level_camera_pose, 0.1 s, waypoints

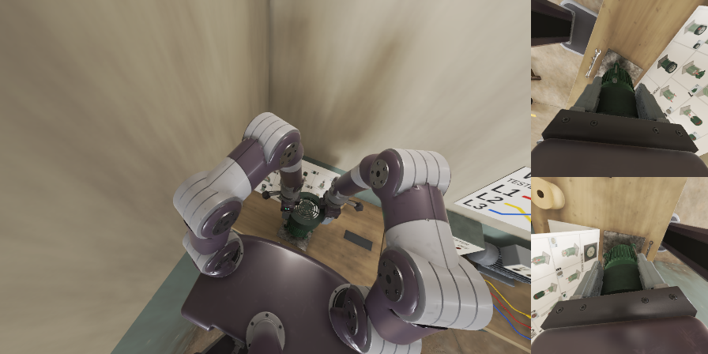R 252 718 297, 0 100 -1, -13 -1 -99, 61. L 88 718 321, 0 100 0, 15 0 99, 61. Base. Camera 972, 0 83 56, 100 0 0
R563679324500600499487499401061 L522680330500600500515500599061 B500500500

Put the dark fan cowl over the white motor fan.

R562679325500600501485501401060 L524680330500600500516500599060 B501501500
